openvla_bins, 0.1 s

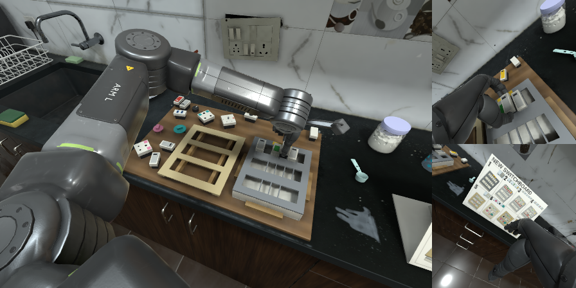R 557 306 131, 2 70 72, 41 -66 63, 96, tips 15 -12 123, 21 106 124, 4 106 125, -13 107 122, -28 104 102. L 211 4 627, 2 70 71, -39 66 -64, 42, tips 14 -17 124, 24 -74 125, 7 -74 125, -10 -43 56, -22 -42 51. Base. Head 38 44. Camera 543, -2 -70 -72

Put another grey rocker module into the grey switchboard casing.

128 128 128 128 128 128 255 128 128 128 128 128 128 128 128 128 128 128 128 128 128 128 128 129 130 128 128 128 72 128 128 128 128 128 128 128 128 128 128 128 128 128 128 128 128 128 128 128 128
